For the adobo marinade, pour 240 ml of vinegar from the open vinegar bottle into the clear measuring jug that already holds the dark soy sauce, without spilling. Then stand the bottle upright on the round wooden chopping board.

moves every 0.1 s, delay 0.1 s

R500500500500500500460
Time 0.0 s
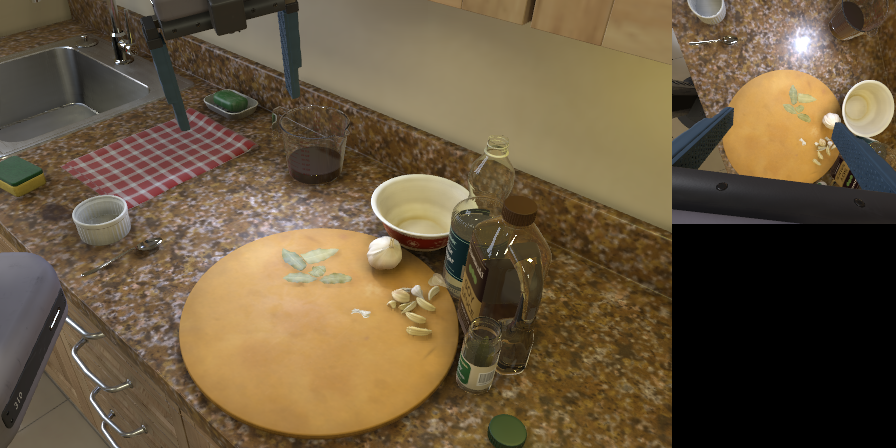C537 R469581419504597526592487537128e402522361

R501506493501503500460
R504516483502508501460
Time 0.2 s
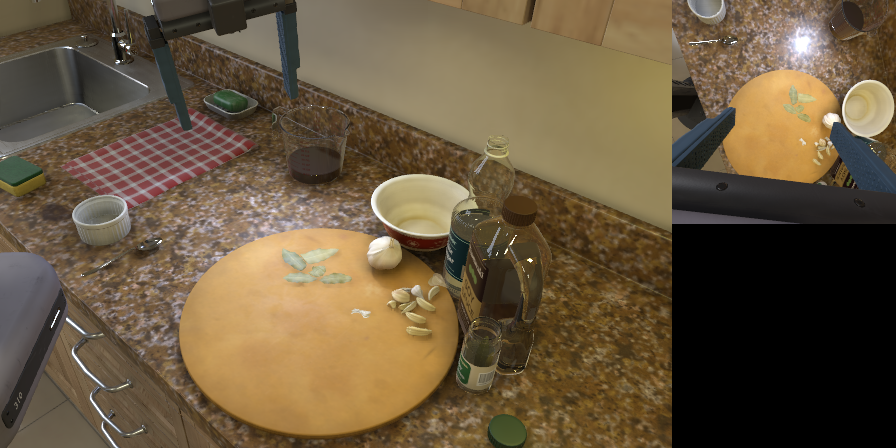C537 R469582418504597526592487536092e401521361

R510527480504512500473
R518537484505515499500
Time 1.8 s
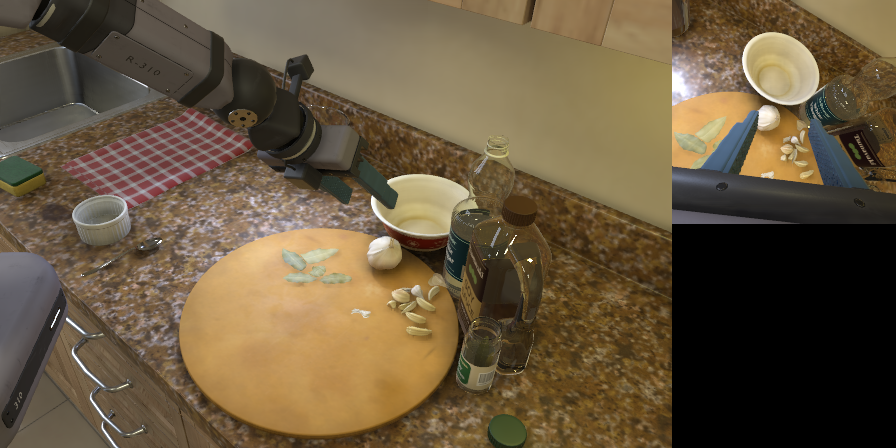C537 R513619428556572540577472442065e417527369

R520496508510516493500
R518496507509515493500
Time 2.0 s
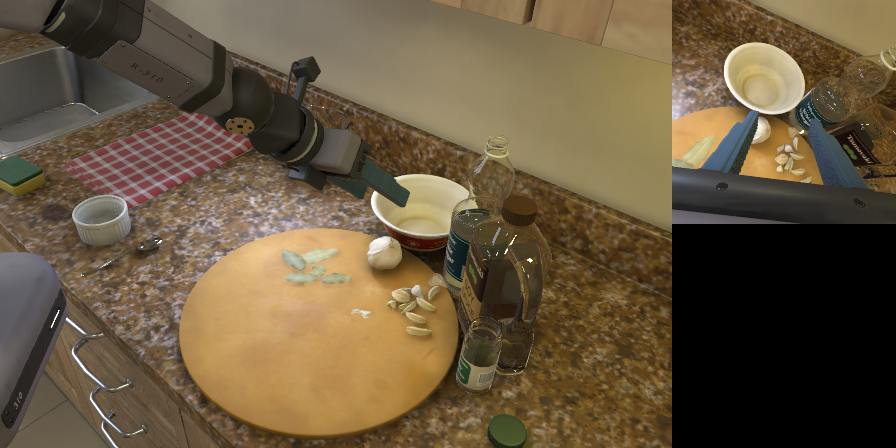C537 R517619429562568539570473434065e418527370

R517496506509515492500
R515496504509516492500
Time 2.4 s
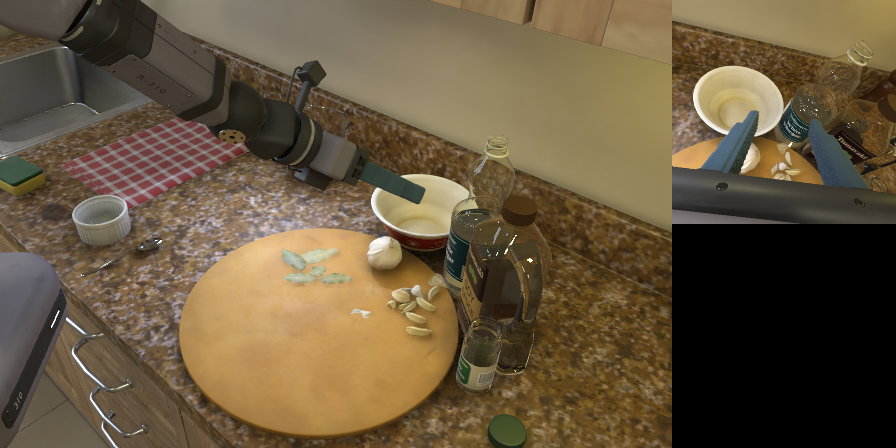C537 R525617431579554529547478415065e421530376

R511496500509515492500
R510496499509515492500
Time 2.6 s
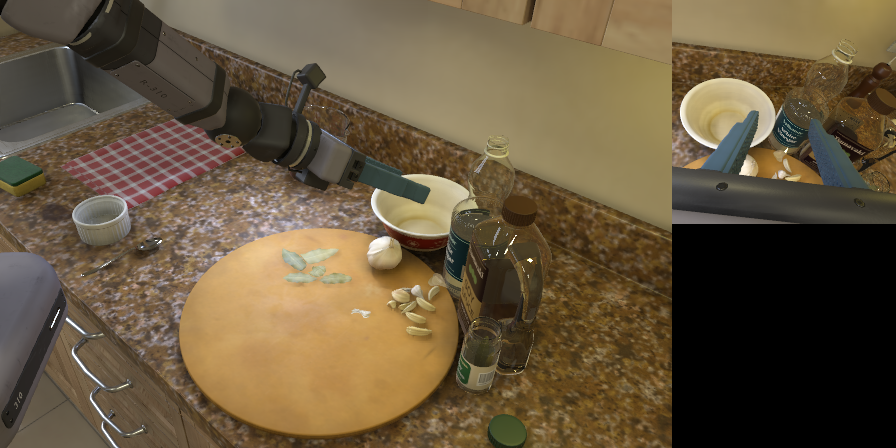C537 R526617431583549525539481410065e421531377

R508496497509515491500
R507496496509515491500
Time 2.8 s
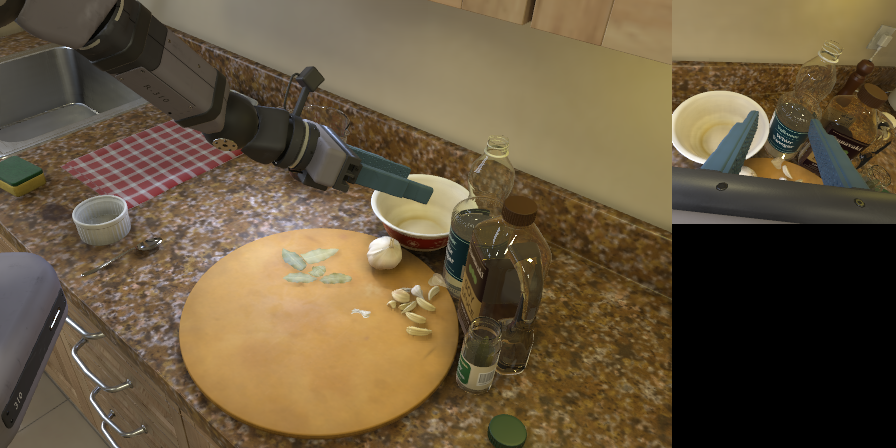C537 R528616431588543519527485405065e423533381

R505496496508514491500
R503496495508513492500
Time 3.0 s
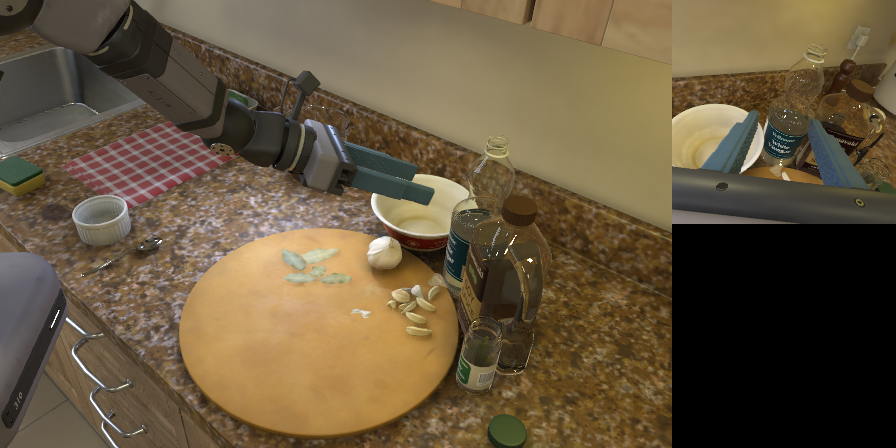C537 R530615430593535510513492401065e424536386

R502497495507512493500
R501497495505510494500
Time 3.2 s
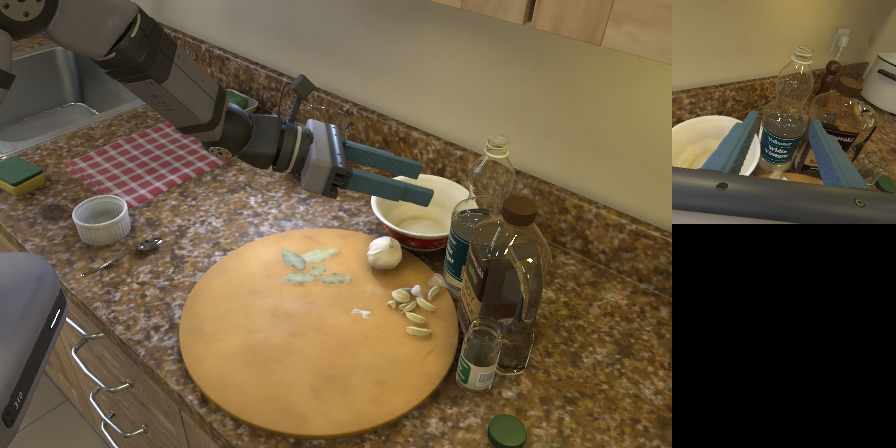C537 R530614428596529503504497400065e425539389

R500499497503506496500
hold
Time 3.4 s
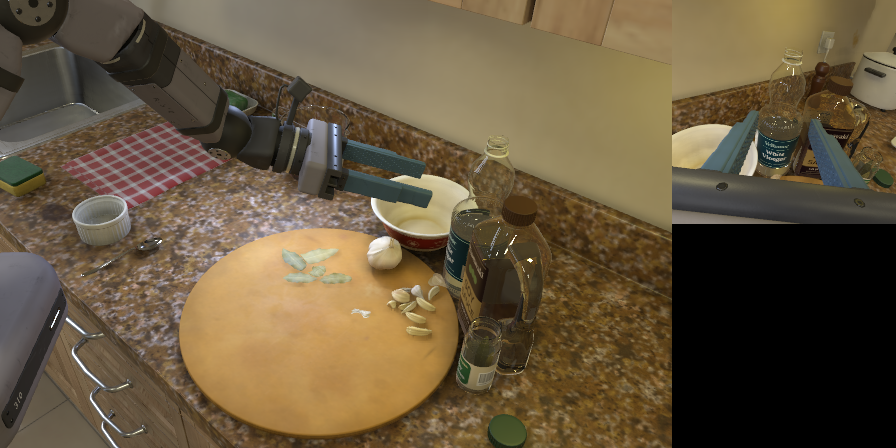C537 R530614428596527499499499400065e425540390

hold
R502499500
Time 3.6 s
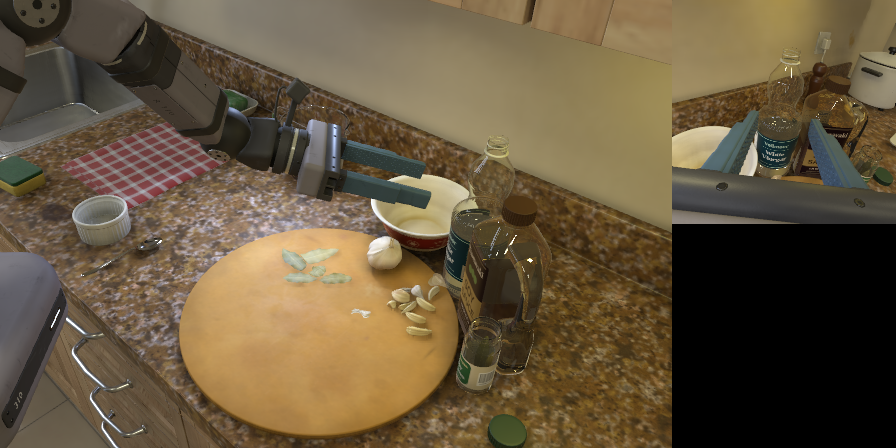C537 R530614428596526498498500400065e426540391

R511501501
R522504502
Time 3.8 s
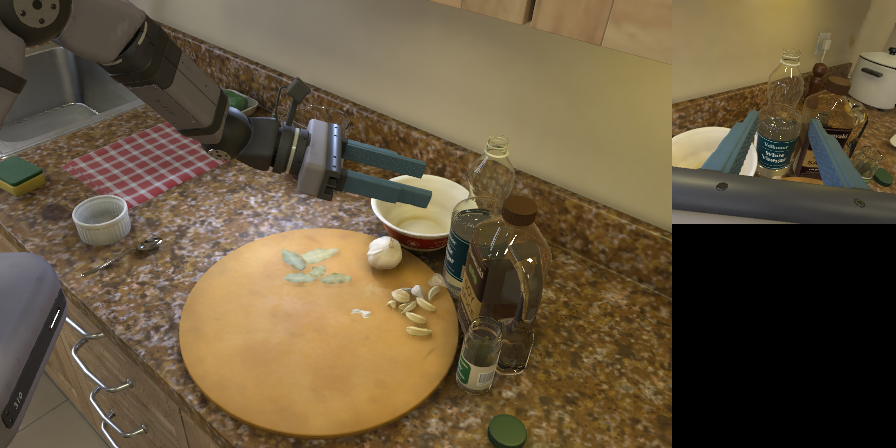C537 R531614428597526498498500400065e426540391

R531507502
R535508502
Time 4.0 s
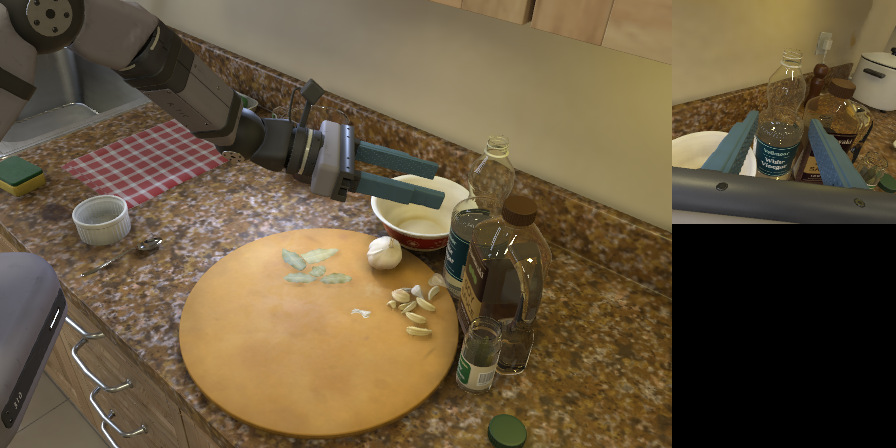C537 R539615428597526498498500400065e430544392

R535509501
R534509500501500500500
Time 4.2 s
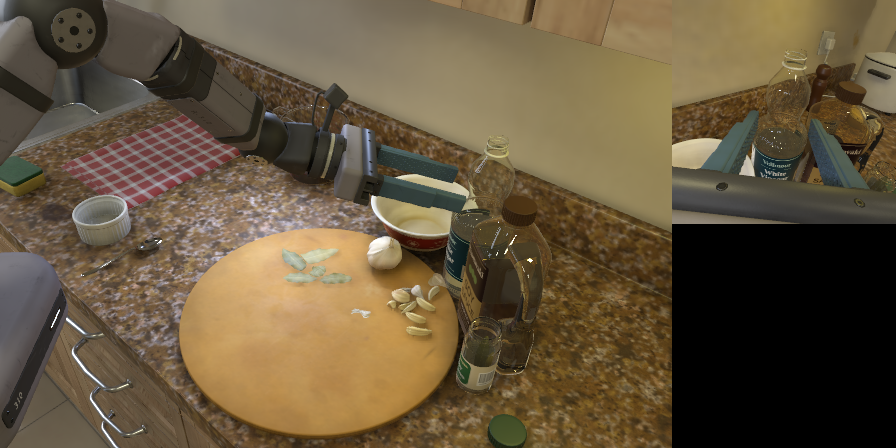C537 R546617428597526498498500400065e435548392

R530509500
R526507500
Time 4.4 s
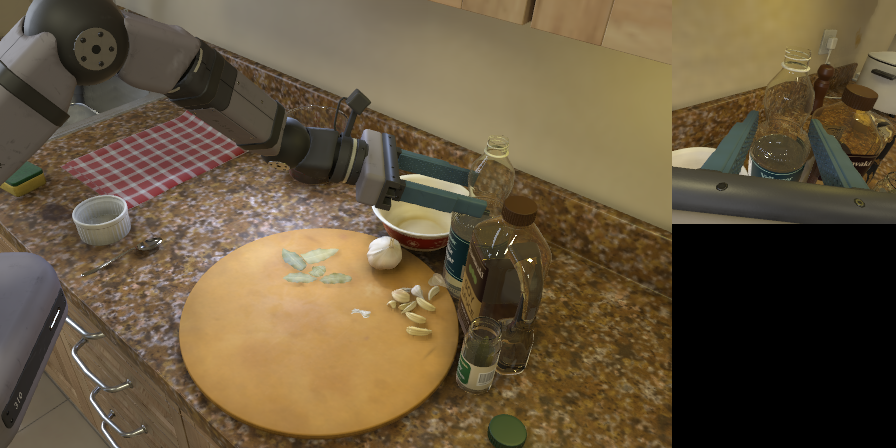C537 R552618428596526498498500400065e437550393

R520505500
R514504500
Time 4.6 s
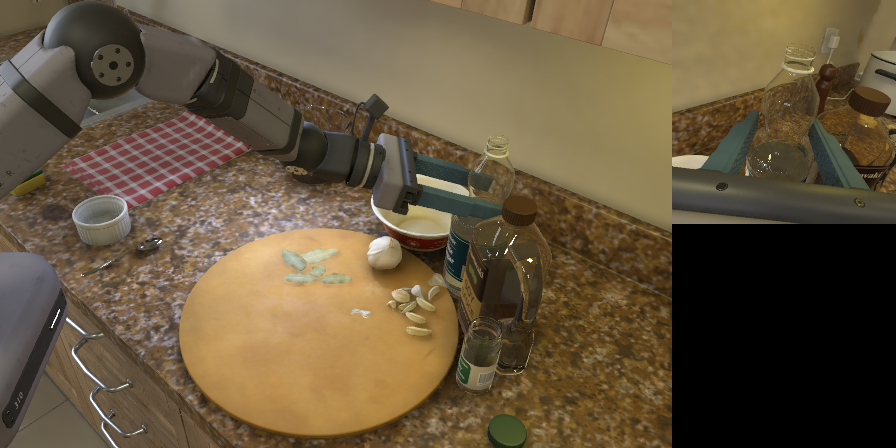C537 R558620428596526498498500400065e441555393

R508503500
R503501500
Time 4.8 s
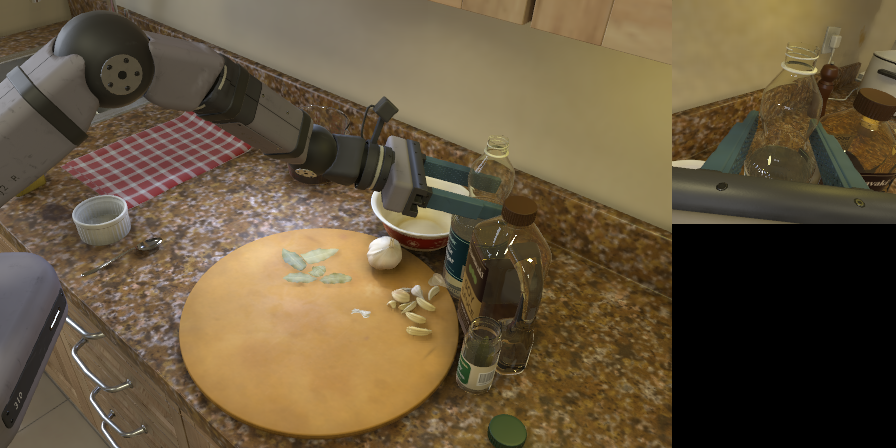C537 R559621428596526498498500400065e442556393

hold
hold
R500500500500500500460
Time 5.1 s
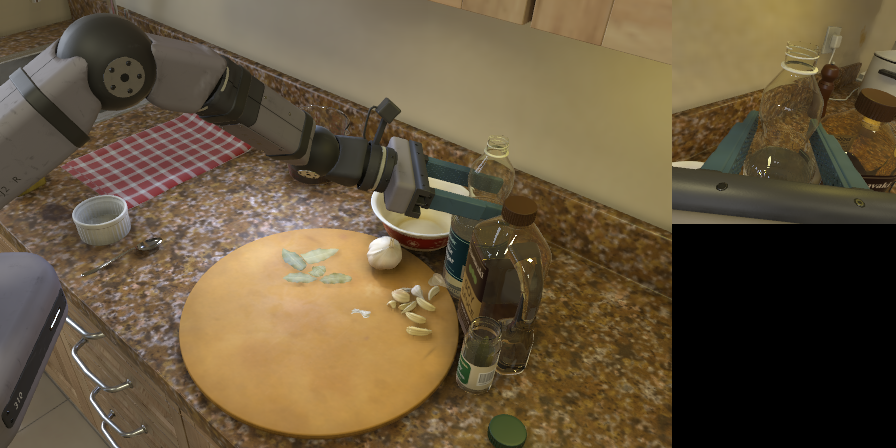C537 R560621428597526498498500400065e442557393

R500498499500500500460
R500491499500500500460
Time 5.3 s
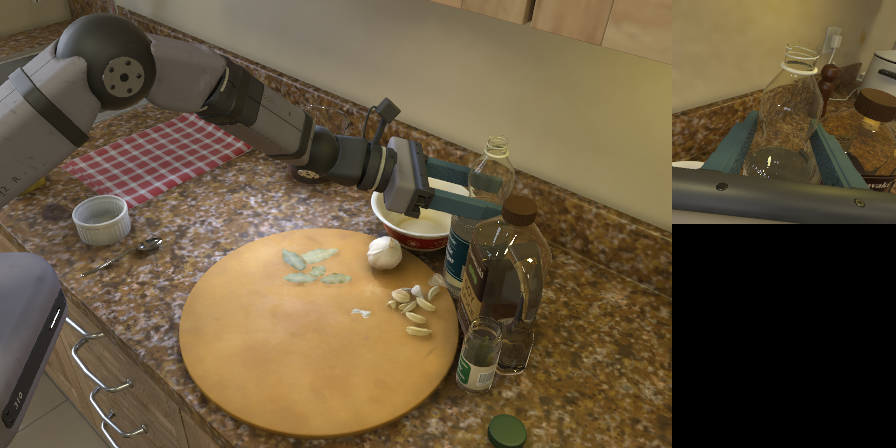C537 R560621428597526498498500400065e442557393

R500482499499500500490
R500468500500500499490
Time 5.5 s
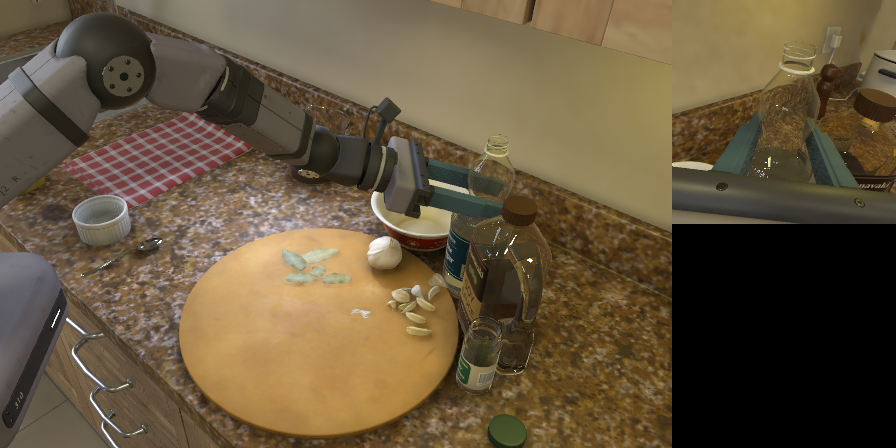C537 R560620428596527498498500400053e441555392

R498459500500500499490
R494458500500500500490
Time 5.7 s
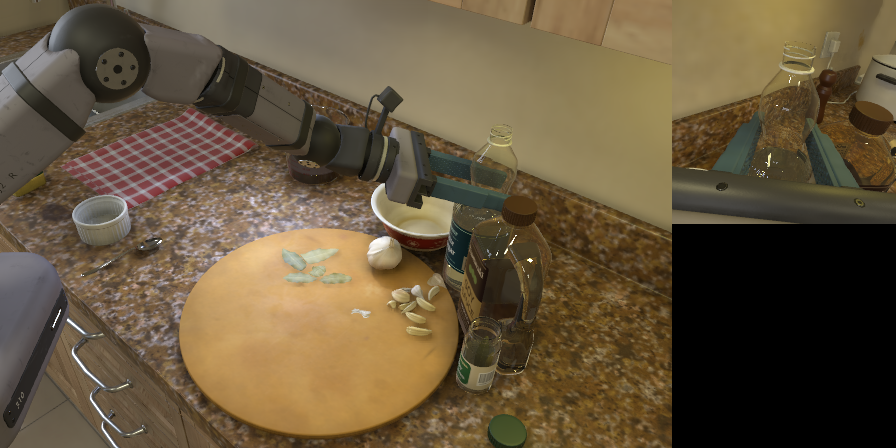C537 R560613428597526498498500400053e439551391

R491461500
R488467500
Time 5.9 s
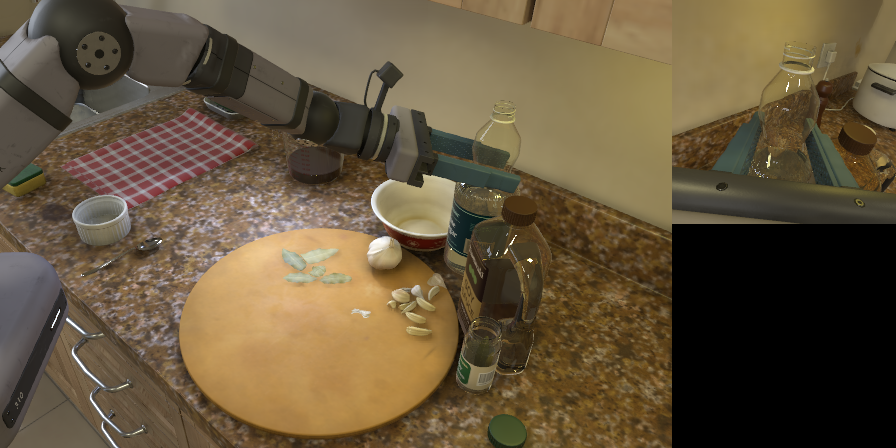C537 R559606428596527498498500400053e438549390

R486475500
R490485500
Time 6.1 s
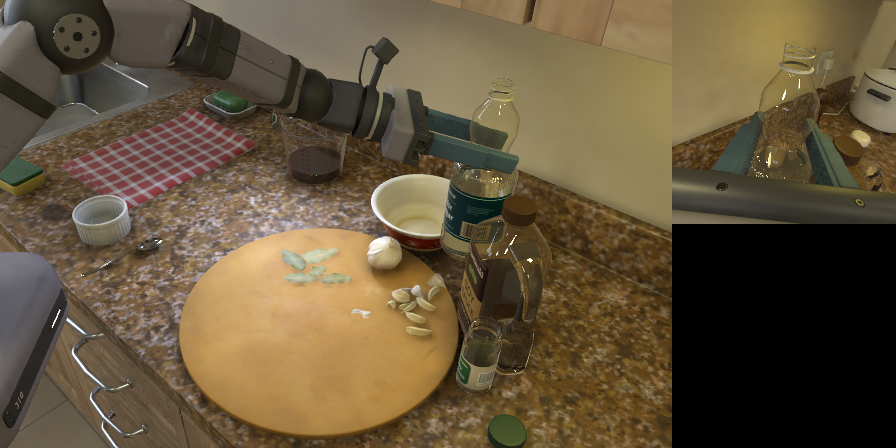C537 R557599428596527498498500400053e434545388

hold
hold
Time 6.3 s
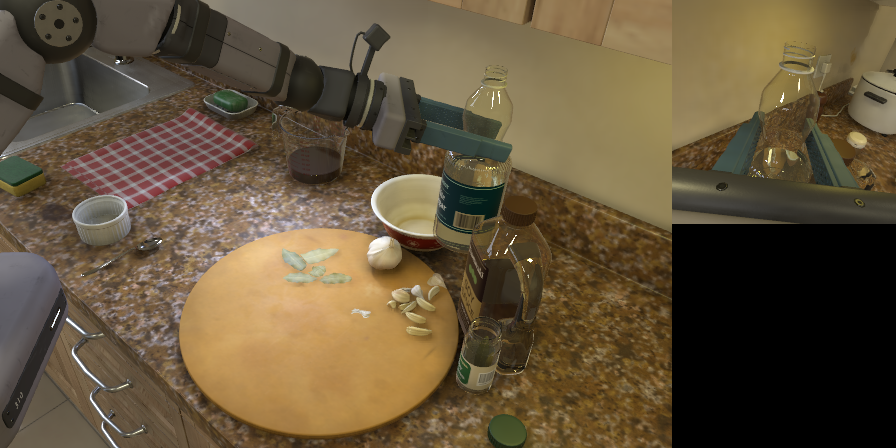C537 R554596428596526498498500400053e432542387

hold
R491496510497497499500
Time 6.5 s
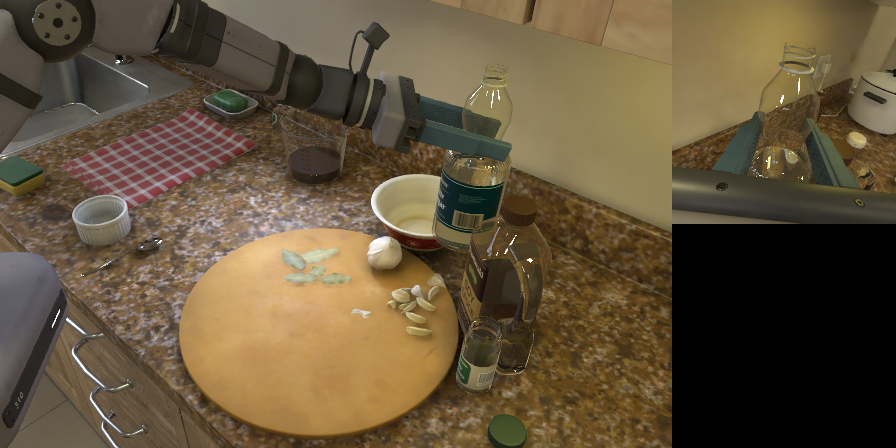C537 R554596428596526498498500400053e432542387

R482493522494494499500
R474491532490492500500
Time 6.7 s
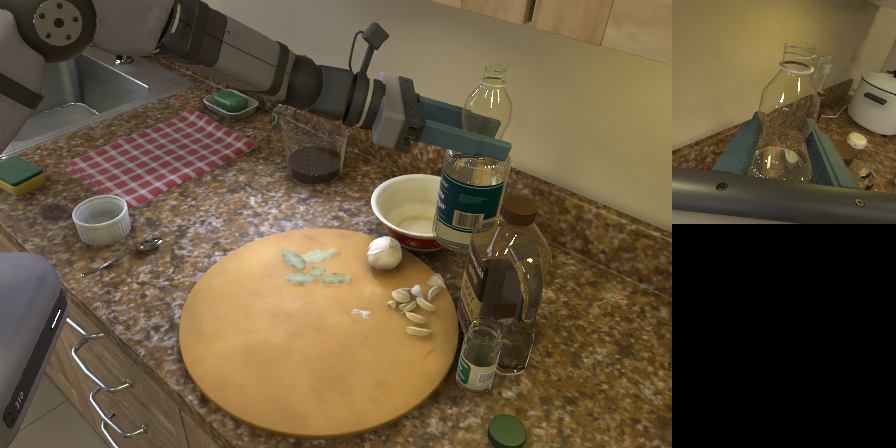C537 R552595431597526501501497400052e430542388

R472490536488490500500
R470491537487489499500
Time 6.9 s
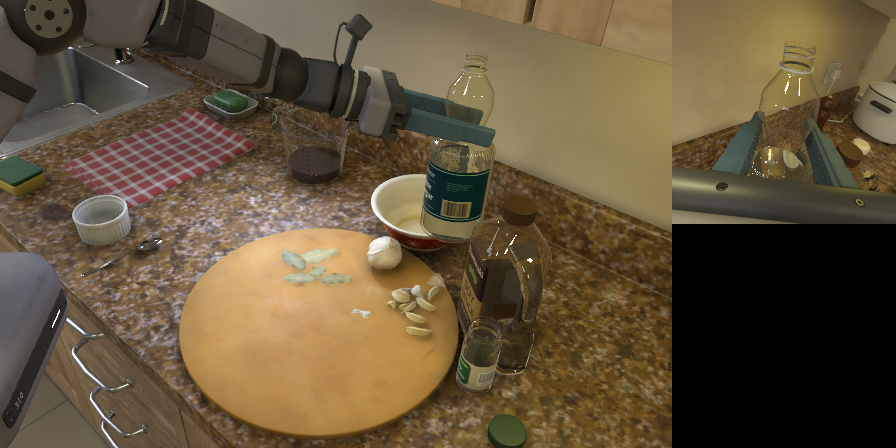C537 R547594438596526504507489401053e427540389

R470493537486488498500
R472495535484489498500
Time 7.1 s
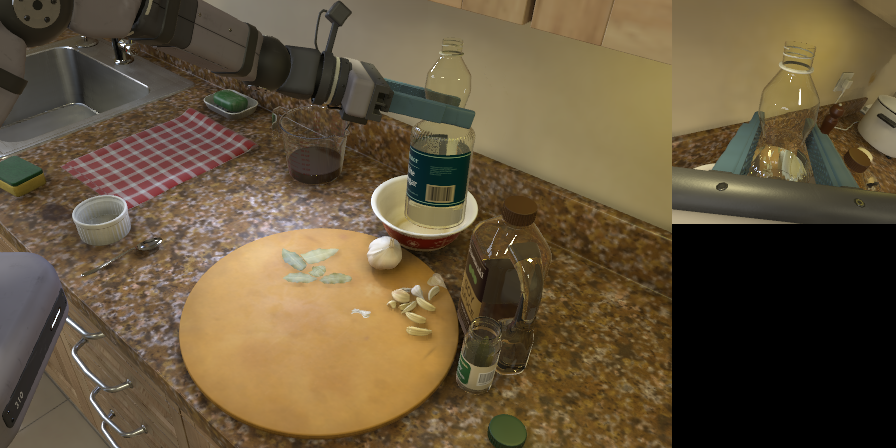C537 R540592446596526510515479403053e424539391

R473498534484489498500
R475501532484490497500
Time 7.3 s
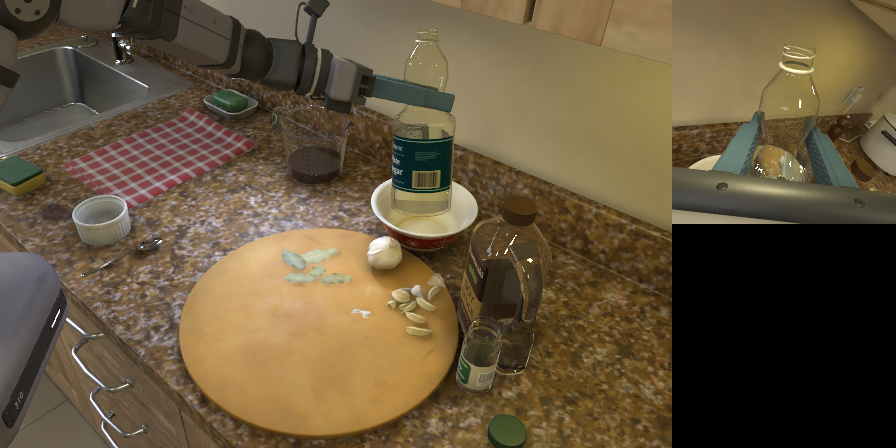C537 R536592452596526513521470407053e423539391

R476503529484490497500
R478506527484491497500
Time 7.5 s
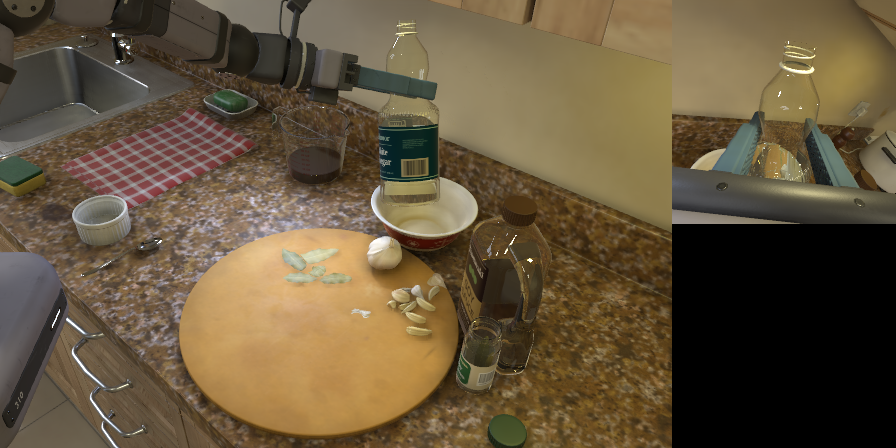C537 R530592459595526517527459413052e421539393

R479509525483491496500
R480512524483492496500
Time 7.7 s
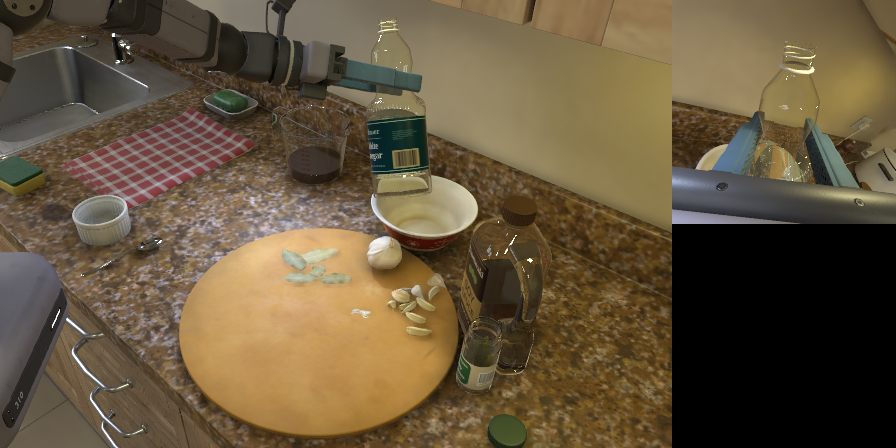C537 R524594466594526521532446422052e419540397

R481512522482492496500
R483514520482492495500
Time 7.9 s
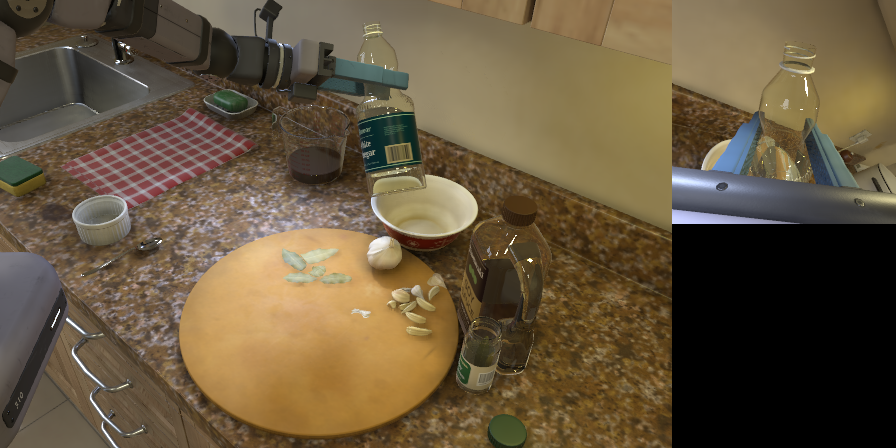C537 R520597472594526523535436431052e418542399

R484516519482493495500
R485519517482494495500
